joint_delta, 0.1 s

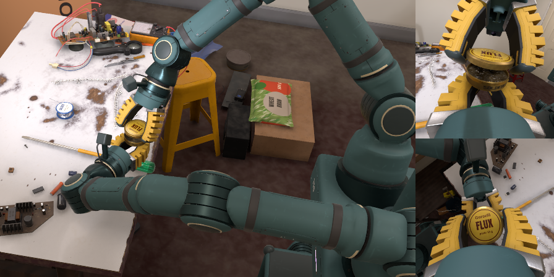R joints -2 37 -4 101 32 29 89, 622 -110 150, 30 51 -80, 87 -50 0, 55. L joints -2 83 7 49 56 90 55, 617 -116 104, -41 -91 0, -91 41 0, 10. Torso joints 28. Camera 425 721 965, 2 -72 -70, -99 -13 10

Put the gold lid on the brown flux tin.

R503505504501504495497488 L500499500501500500500499
